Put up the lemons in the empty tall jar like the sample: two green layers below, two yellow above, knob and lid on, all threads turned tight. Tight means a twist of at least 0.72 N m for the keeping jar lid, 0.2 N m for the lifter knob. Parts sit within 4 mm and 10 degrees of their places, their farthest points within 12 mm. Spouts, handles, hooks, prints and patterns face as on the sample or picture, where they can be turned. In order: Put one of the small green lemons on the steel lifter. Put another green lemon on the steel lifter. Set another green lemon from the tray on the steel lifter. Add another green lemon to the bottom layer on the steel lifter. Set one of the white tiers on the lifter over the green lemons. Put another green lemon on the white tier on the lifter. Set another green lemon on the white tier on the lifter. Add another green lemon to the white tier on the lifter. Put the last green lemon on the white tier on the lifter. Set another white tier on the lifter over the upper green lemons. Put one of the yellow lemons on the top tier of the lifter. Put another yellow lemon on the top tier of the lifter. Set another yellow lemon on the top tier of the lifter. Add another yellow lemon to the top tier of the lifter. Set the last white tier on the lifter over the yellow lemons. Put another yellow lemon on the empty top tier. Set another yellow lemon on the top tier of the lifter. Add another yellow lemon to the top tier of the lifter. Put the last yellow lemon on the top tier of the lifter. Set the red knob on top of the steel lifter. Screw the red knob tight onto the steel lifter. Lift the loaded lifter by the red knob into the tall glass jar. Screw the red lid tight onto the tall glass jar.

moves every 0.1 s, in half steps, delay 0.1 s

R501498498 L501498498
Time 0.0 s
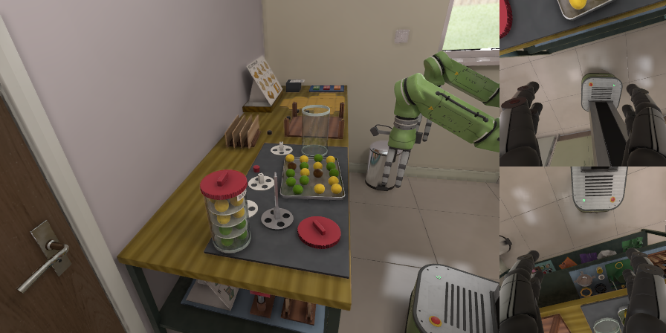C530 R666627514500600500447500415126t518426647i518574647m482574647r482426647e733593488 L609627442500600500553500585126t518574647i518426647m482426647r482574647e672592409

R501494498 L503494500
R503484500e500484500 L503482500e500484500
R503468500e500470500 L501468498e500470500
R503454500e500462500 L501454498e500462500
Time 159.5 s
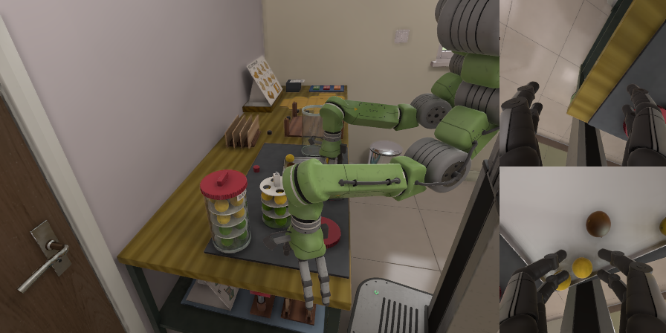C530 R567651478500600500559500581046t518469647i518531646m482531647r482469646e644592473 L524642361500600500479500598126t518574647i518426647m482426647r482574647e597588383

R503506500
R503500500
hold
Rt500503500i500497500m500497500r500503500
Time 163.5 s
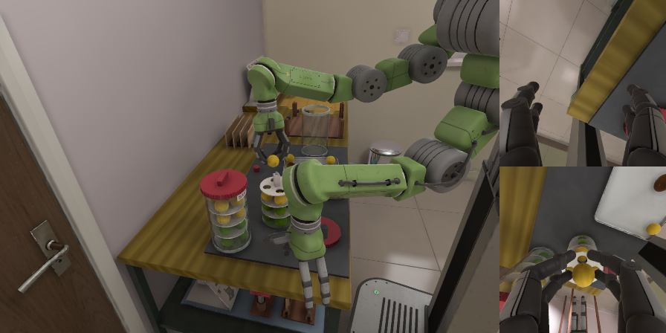C530 R511611448503599488598500520015t518483645i518514644m482525647r482476646e585562465 L524642361500600501479499598126t518574647i518426647m482426647r482574647e598588384

hold
hold
hold
hold
hold
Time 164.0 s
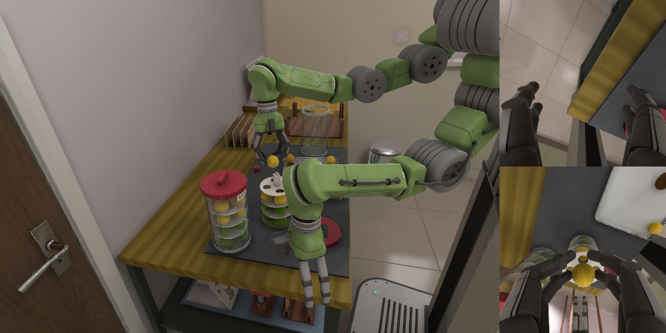C530 R511611448502599488598500519015t518483645i518514644m482525647r482476646e585563465 L524642361500600501479499598126t518574647i518426647m482426647r482574647e598588384

hold
hold
R506512499
R507526495
R506534492
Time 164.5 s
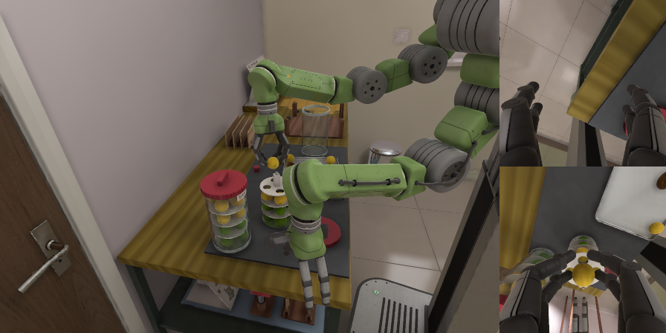C530 R511614448502599488598500520015t518483645i518514644m482525647r482476646e586563465 L524642361500600500479499598126t518574647i518426647m482426647r482574647e598588384

R505534491
R505532491
R505528491
R504516495
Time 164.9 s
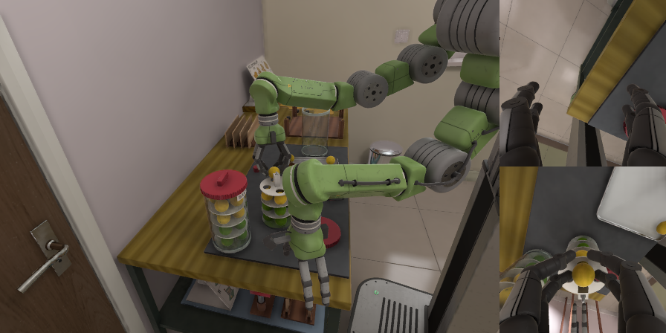C530 R512621446503599488598500519015t518483645i518514644m482525647r482476646e586566464 L524642361500600501479499598126t518574647i518426647m482426647r482574647e598588384

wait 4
Rt500499501i500502501m500492498r500508498
Rt500494501i500508502m500497499r500502499
Rt500488502i500514503m500504500r500495500
Rt500487501i500515502m500506500r500493500
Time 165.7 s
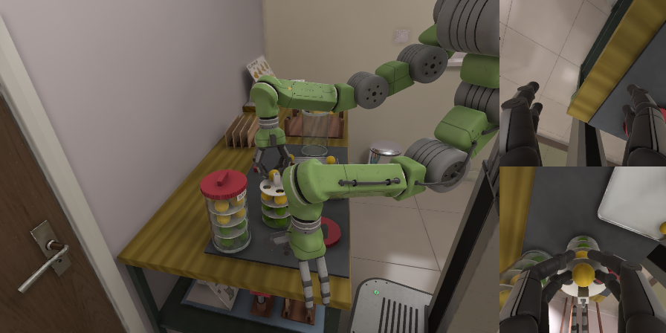C530 R512622445502599488598500519019t518481645i518516645m482525647r482476646e587567464 L524642361500600501479499598126t518574647i518426647m482426647r482574647e598588384

Rm500506500r500493500
Rt500496500r500496500
Rm500501500
hold
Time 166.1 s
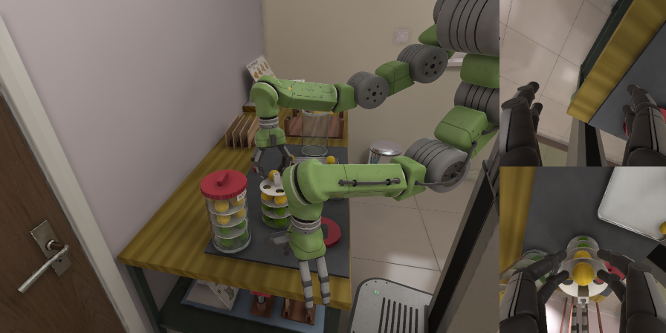C530 R512622445502599488598500519046t518469646i518530647m482531647r482469646e587567464 L524642361500600500479499598126t518574647i518426647m482426647r482574647e598588384

R503490505
R502472510
R500456513
R500448516
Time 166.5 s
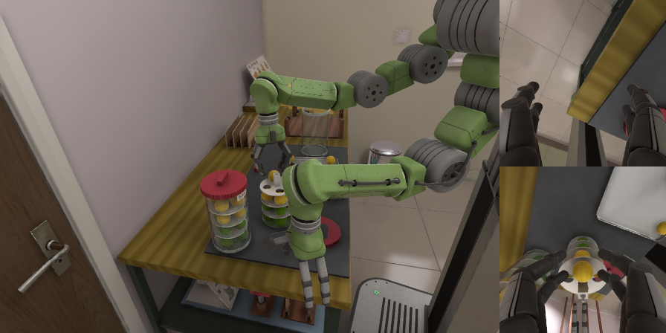C530 R511619446502599488598500519046t518469646i518531647m482531647r482469646e587566464 L524642361500600501479499598126t518574647i518426647m482426647r482574647e598588384

R506454515
R518472513499502502500
R535494514500506503500
R556512518501510506500
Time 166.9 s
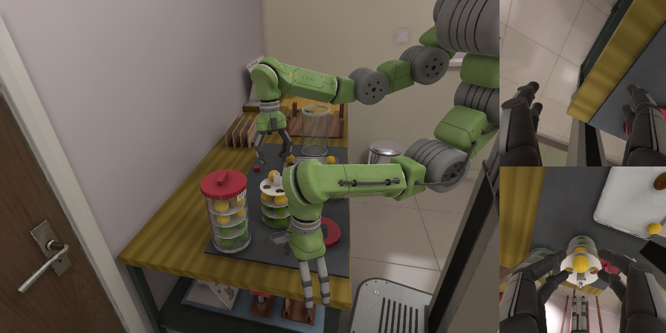C530 R513611449501599488598501518046t518469646i518531647m482531647r482469646e587565466 L524642361500600501479499598126t518574647i518426647m482426647r482574647e598588384

R566520518502510507500
R567524519502510507500
R571534520503512505500
R583544522503514505500
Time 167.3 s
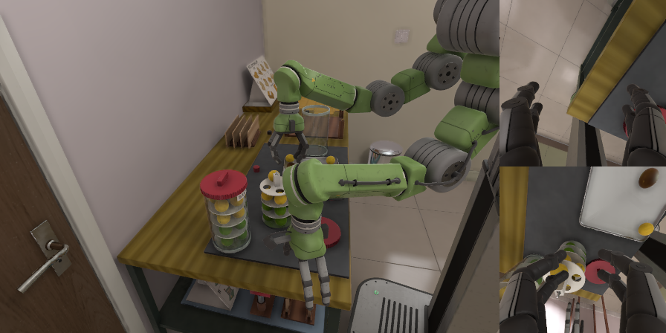C530 R527616454494599489599507510046t518469646i518531647m482531647r482469646e601576468 L524642361500600501479499598126t518574647i518426647m482426647r482574647e598588384

R593552526503514505500
R598556527505514504500
R598558527506514499500
R598560529507512495500
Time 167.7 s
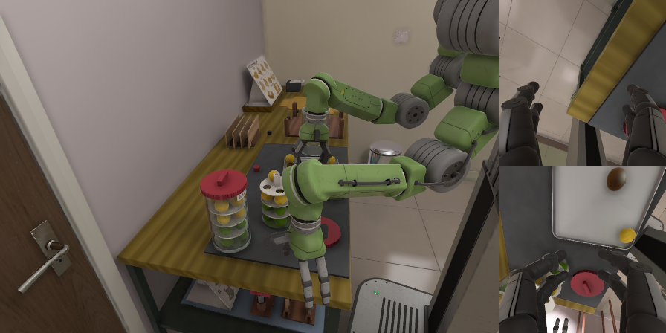C530 R547627459489599493599511499046t518469646i518531647m482531647r482469646e624588470 L524642361500600501479499598126t518574647i518426647m482426647r482574647e597588384

R592558530508512491500
R585552529506510487500
R570544525506508487500
R547536516503506490500
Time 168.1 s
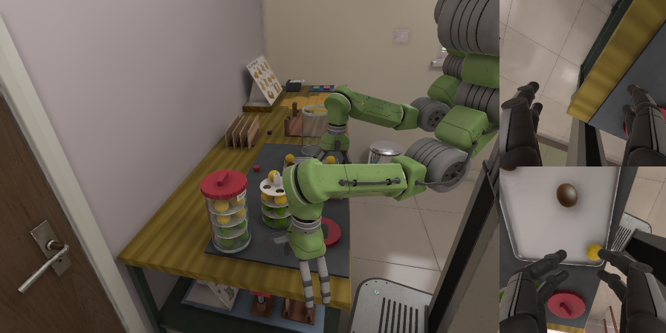C530 R566639466496600498600504491046t518469646i518531647m482531647r482469646e642594472 L524642361500600501479499598126t518574647i518426647m482426647r482574647e597588383

R524524509501502493500
R510510503
R504502501501500498500
hold
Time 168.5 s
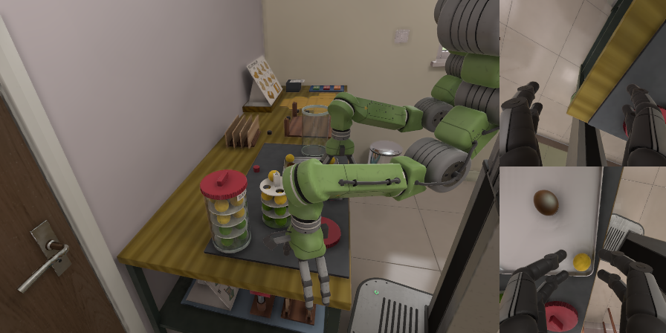C530 R571644467500600499599500490046t518469646i518531647m482531647r482469646e647595473 L524642361500600500479500598126t518574647i518426647m482426647r482574647e597588383

hold
R500518500
R500538500
R501542498
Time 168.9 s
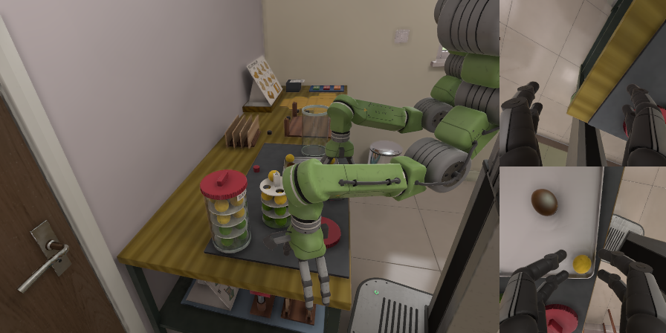C530 R571647467500600500599500490046t518469646i518531647m482531647r482469646e647595473 L524642361500600500479499598126t518574647i518426647m482426647r482574647e597588383

R503538500
R502522501
hold
R503500500
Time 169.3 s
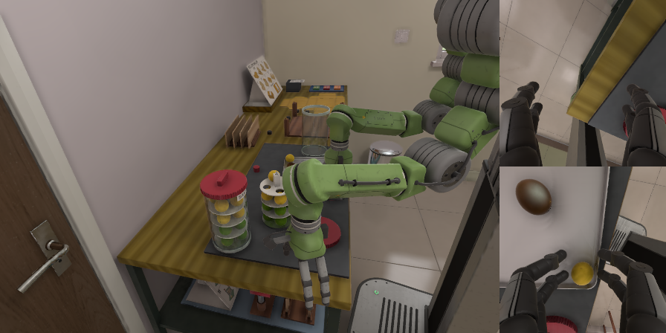C530 R570653467500600500599500490046t518469646i518531647m482531647r482469646e647597473 L524642361500600500479500598126t518574647i518426647m482426647r482574647e597588384

hold
Rt500503500i500497500m500497500r500502500
R503500500t500508500i500492500m500492500r500508500
Rt500501500i500498500m500498500r500502500
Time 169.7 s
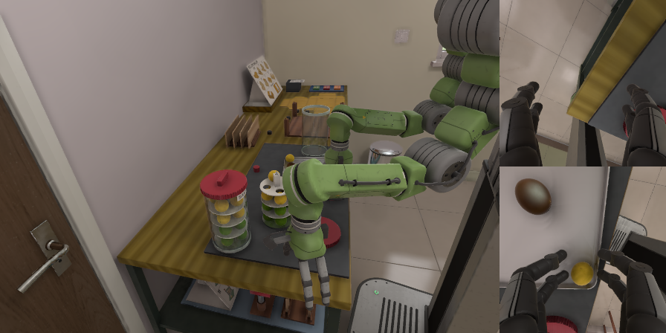C530 R571654467500600500599500490044t518470646i518530647m482530647r482469646e647597473 L524642361500600500479499598126t518574647i518426647m482426647r482574647e597588383

Rt500505499i500492499m500492499r500508499
R502500501t500503500i500497500m500497500r500503500
Ri500495500m500495500r500504500
Rt500504500m500501500r500499500
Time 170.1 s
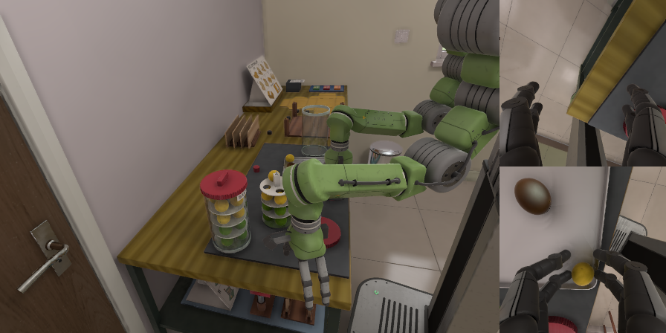C530 R570654467500600500599500490031t518476646i518523646m482525647r482474646e647597473 L524642361500600500479499598126t518574647i518426647m482426647r482574647e597588383

Rt500501499m500497499r500503499
Rt500503499i500494498m500492498r500508498
Rt500504498i500492497m500489497r500511497
Rt500505499i500492497m500489497r500511497
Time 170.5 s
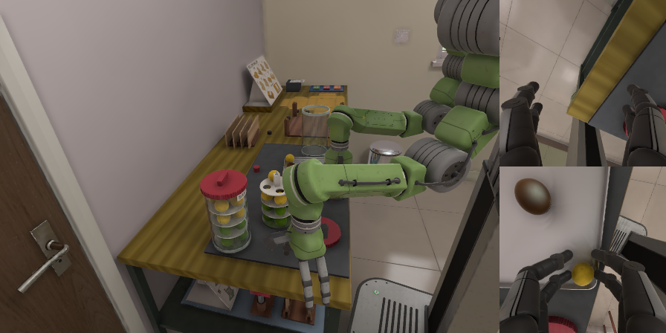C530 R570654467500600500599500490025t518479645i518519646m482524646r482475646e647597473 L524642361500600500479499598126t518574647i518426647m482426647r482574647e597588383

R503496500m500489497
R503488500i500498500r500510498
R503470500
R503454500499502502500
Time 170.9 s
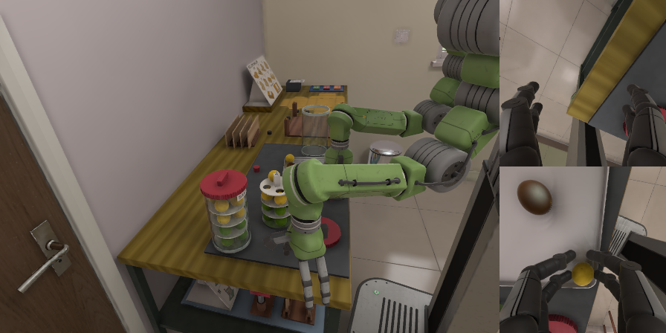C530 R571652467500600500599500490014t518483645i518513644m482524646r482476646e647597473 L524642361500600500479500598126t518574647i518426647m482426647r482574647e597588383

R500450497499504502500
R492452494499508502500
R472452477496524505500
R451452459494542508500
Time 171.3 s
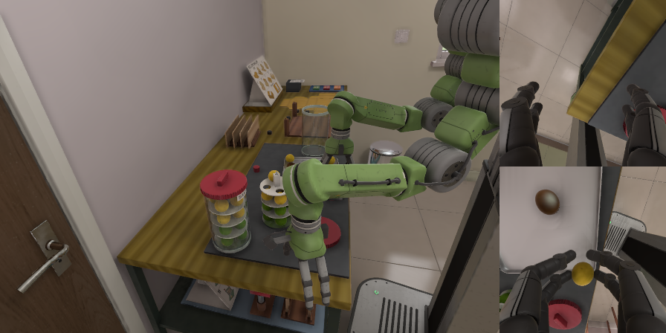C530 R569641466498600499599501484014t518483645i518513644m482524646r482476646e646595473 L524642361500600500479500598126t518574647i518426647m482426647r482574647e597588383

R435450446492560506500
R426444441491572508500
R424438442492576506500
R426436441492576504500
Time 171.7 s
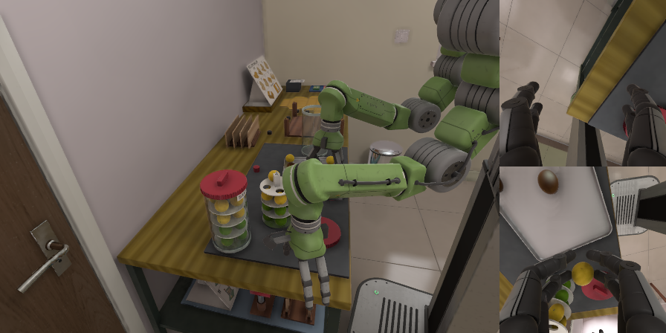C530 R554630454491600496580505440014t518483645i518513644m482524646r482476646e633593470 L524642361500600500479500598126t518574647i518426647m482426647r482574647e597588384

R428434443492574504500
R431432442493570502500
R439440449494558501500
R451454459496544499500
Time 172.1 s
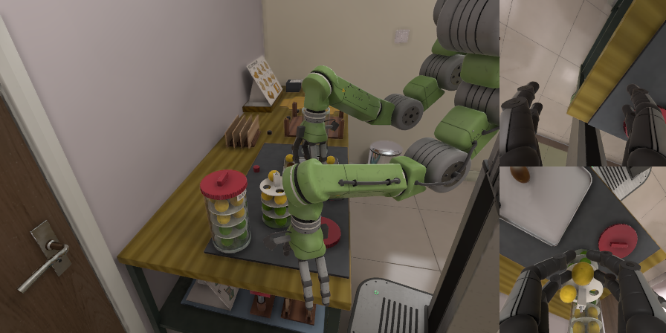C530 R537616441488599497537502407014t518483645i518513644m482524646r482476646e615586463 L524642361500600500479500598126t518574647i518426647m482426647r482574647e597588384

R466476472497528500500
R480498483497516500500
R486522491499508502500
R488540498
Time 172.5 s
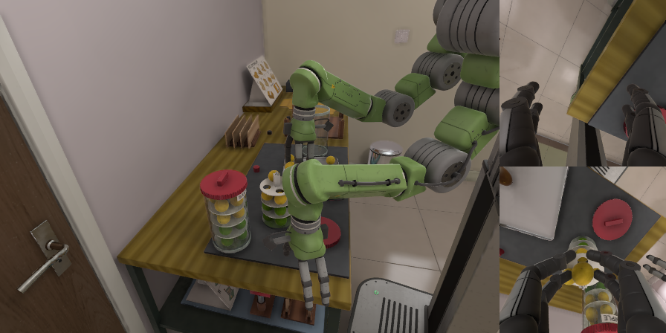C530 R530613435488599498519500402014t518483645i518513644m482524646r482476646e605581458 L524642361500600500479499598126t518574647i518426647m482426647r482574647e598588384

R490544499
R490538499
R496522499499500502500
hold
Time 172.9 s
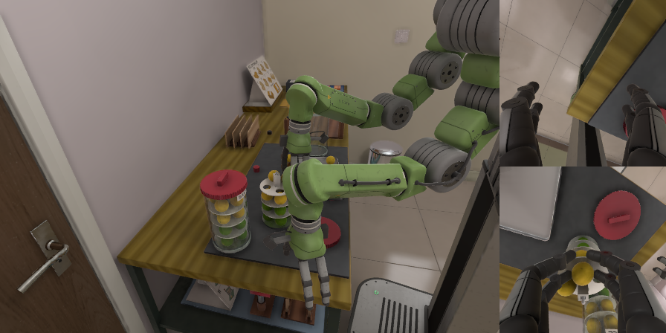C530 R527622435488599498518500402014t518483645i518513644m482524646r482476646e604583458 L524642361500600500479500598126t518574647i518426647m482426647r482574647e597588384

hold
R503498503
hold
Rt500496501i500504501m500494498r500506498
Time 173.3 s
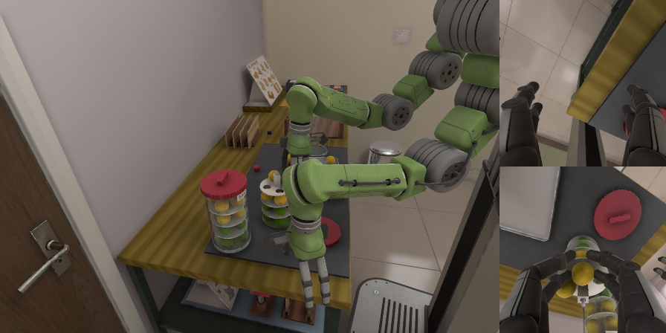C530 R527622435488599498518500402014t518483645i518513644m482524646r482476646e605584458 L524642361500600501479499598126t518574647i518426647m482426647r482574647e597588384

Rt500490502i500512502m500502500r500499500
Rt500487502i500517502m500507500r500494500
Rt500489501i500515502m500507500r500493500
Rm500506500
